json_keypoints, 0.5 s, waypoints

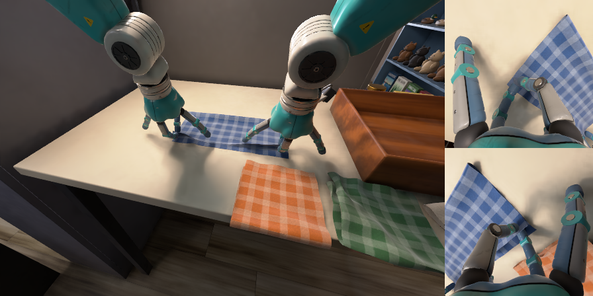R 499 -35 21, 27 0 -96, -96 0 -27, 0, tips 0 -9 123, 86 0 117, 0 4 125, -85 0 117. L 492 228 22, 28 0 -96, 96 3 28, 1, tips 0 6 123, 86 0 117, 0 -8 123, -84 0 117. Base. Head 14 40. Camera 159 21 281, 74 19 -65, 25 -97 0
{"right": {"points": [466.2, -35.4, 136.4, 508.4, -35.3, 23.7, 489.2, -35.3, 18.2], "thumb": [0.0, -9.3, 122.7], "index": [85.8, 0.0, 116.5], "middle": [0.0, 4.1, 125.5], "ring": [-84.9, 0.0, 116.7]}, "left": {"points": [458.3, 228.5, 137.1, 501.6, 228.4, 24.8, 481.6, 227.8, 19.0], "thumb": [0.0, 6.1, 122.7], "index": [86.2, 0.0, 116.7], "middle": [0.0, -8.2, 122.7], "ring": [-84.4, 0.0, 117.2]}, "base": [0.0, 0.0, 0.000], "head": [0.248, 0.701]}

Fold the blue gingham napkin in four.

{"right": {"points": [466.6, -35.2, 137.4, 521.6, -35.2, 28.2, 477.0, -35.1, 15.6], "thumb": [0.0, -20.1, 123.0], "index": [95.8, 0.0, 108.5], "middle": [0.0, 19.6, 122.6], "ring": [-94.6, 0.0, 109.9]}, "left": {"points": [458.1, 228.1, 137.2, 514.2, 228.3, 28.5, 468.8, 227.1, 15.4], "thumb": [0.0, 20.3, 123.5], "index": [96.1, 0.0, 108.4], "middle": [0.0, -20.2, 123.3], "ring": [-96.0, 0.0, 108.4]}, "base": [-0.6, 0.0, 0.000], "head": [0.248, 0.699]}
